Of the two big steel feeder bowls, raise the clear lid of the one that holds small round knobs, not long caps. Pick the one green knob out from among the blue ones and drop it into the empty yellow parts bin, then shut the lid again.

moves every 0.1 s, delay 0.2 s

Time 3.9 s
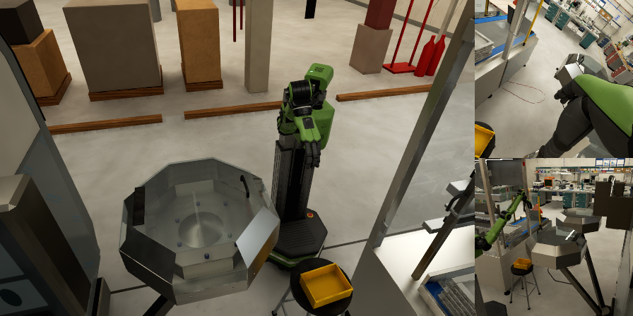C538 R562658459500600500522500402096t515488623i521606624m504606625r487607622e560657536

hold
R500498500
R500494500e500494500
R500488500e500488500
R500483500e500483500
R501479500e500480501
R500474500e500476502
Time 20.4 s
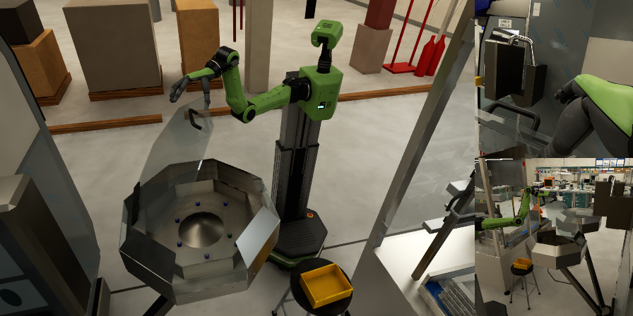C538 R458618482480579442413459474096t515491623i521605624m504607625r488607622e506658542

R451499515495504499500t499502501
R451500515493505499500
R451501517492505498500t500503501
R451503519491506498500
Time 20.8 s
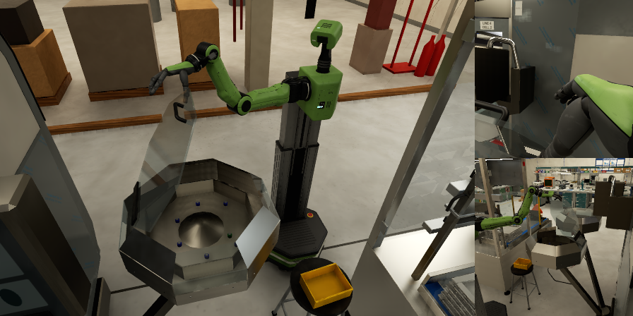C538 R439615490479576438411460481096t513490622i521605624m504607625r488607622e502652548

R452505519490507499500t500504501
R453506519489508500500t500504501
R454508520489509500500t500503501
R456510521489509501500
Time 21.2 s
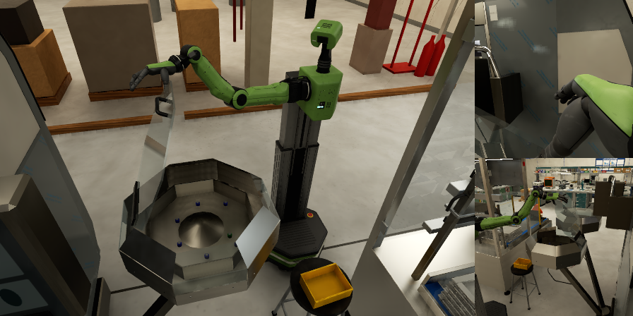C538 R420616497475568431409460493096t514490623i521605624m504607625r488607622e498649554

R457513521489509501500
R458517519490510502500
R461520514491510505500t498505501
R466522506493509507500
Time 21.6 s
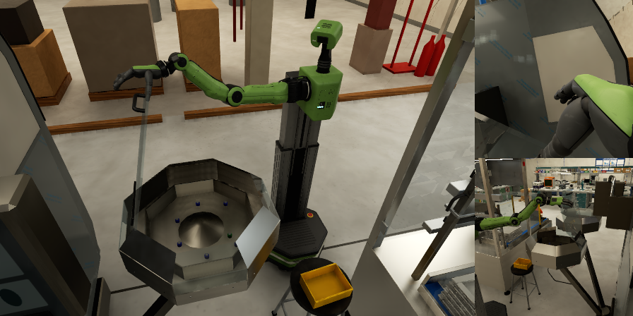C538 R400620506465554424409460514096t516487622i521605624m504607625r488607622e493650562

R472523501494507508500
R479521498495506508500t497503500
R485518498497504508500
R489514498498502508500
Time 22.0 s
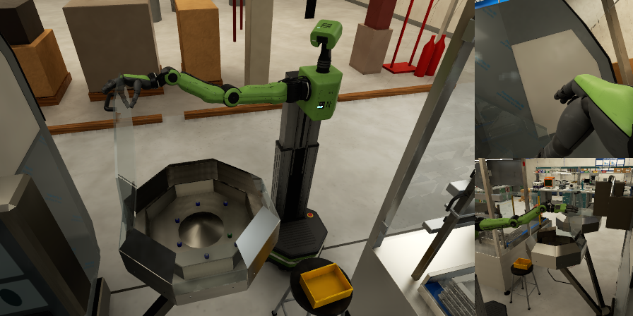C538 R387628509452544424415455527096t516490623i521605624m504607625r488607622e491652565

R492511499499502506500
R495509500499502504500t499501500
R497506501499501503500
hold
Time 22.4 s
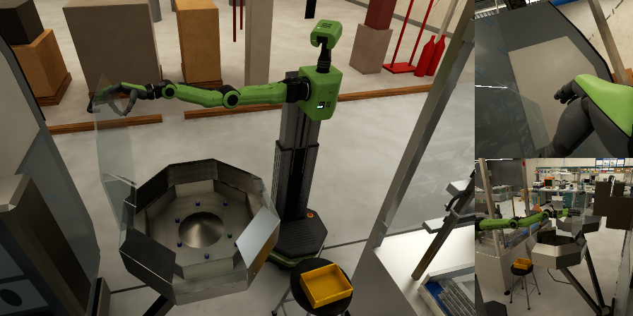C538 R382633508445535424421447533096t514491623i521605624m504607625r488607622e490654566

hold
R500500499
hold
Rt500501501
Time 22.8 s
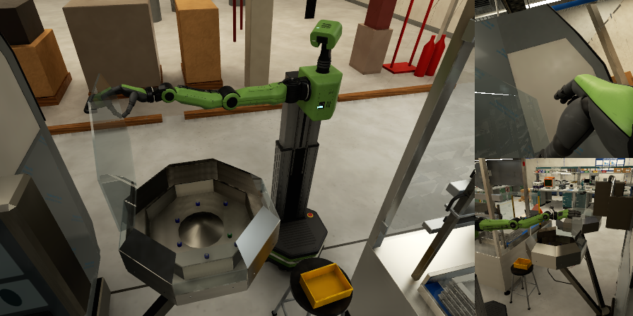C538 R381635508444533424423446534096t514491623i521605624m504607625r488607622e490656566

hold
hold
hold
Rt501501500
hold
hold
hold
Rt501501500
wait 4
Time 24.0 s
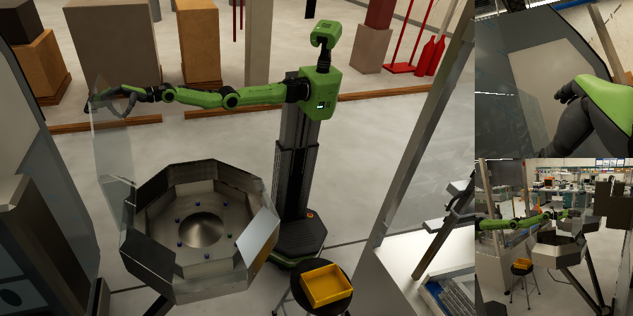C538 R381635508444533424423446534096t515491623i521605624m504607625r488607622e490656566

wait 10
R499499503501500498500t501501500
R499499507503501496500
R501499512505502494500
R502498516506502491500t500498501
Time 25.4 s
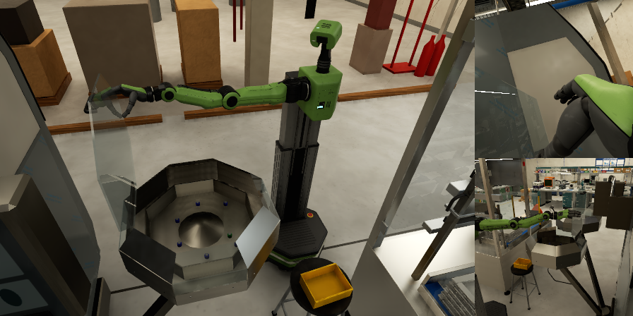C538 R381635509444536425422447533096t516491623i521605624m504607625r488607622e490655567

R505498519507502489500t499497501
R510498521508502487500t499497500
R515500520509501485500
R519502518509500485500
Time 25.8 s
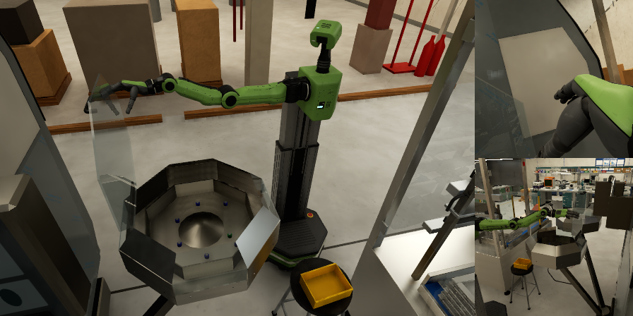C538 R382635516448550431416455531096t516489623i521605624m504607625r488607622e489655568

R523504516510500485500
R527507514510500484500
R530510509510499484500
R533513503510497484500
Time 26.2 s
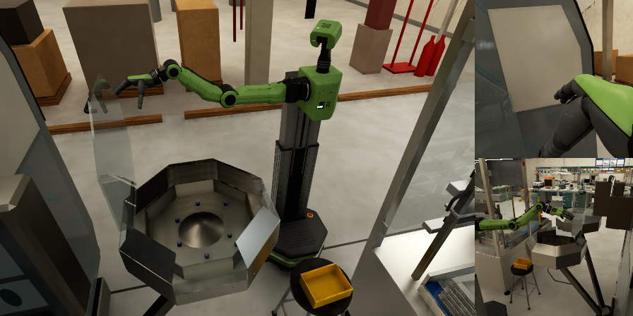C538 R393637525463571440407473526096t515488623i521605624m504607625r488607622e488655570

R535516493510495484500
R537518483510494485500
R536520473509492487500
R534521467508491488500
